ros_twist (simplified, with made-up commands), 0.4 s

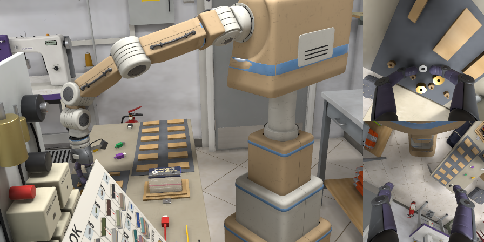R 283 31 528, 0 0 -100, 0 100 0, 126, tips 0 -74 146, 0 74 147. L 200 710 3, 0 0 -100, -100 -5 0, 21, tips 0 19 130, 0 -18 130. Base. Camera -804 1058 623, 75 -55 -38, -61 -79 -6

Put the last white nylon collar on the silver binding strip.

right_twist: {linear: {x: 0.000, y: 0.000, z: 0.000}, angular: {x: 0.00, y: 0.00, z: 0.00}}
right_gripper: {position: 0.126}
right_thumb: {thumb_x: 0.000, thumb_y: 0.000, thumb_z: 0.000}
right_index: {index_x: 0.000, index_y: 0.000, index_z: 0.000}
left_twist: {linear: {x: 0.000, y: 0.000, z: 0.000}, angular: {x: 0.00, y: 0.00, z: 0.00}}
left_gripper: {position: 0.010}
left_thumb: {thumb_x: 0.000, thumb_y: -0.013, thumb_z: 0.000}
left_index: {index_x: 0.000, index_y: 0.012, index_z: 0.000}
cmd_vel: {linear: {x: 0.000, y: 0.000}, angular: {z: 0.000}}
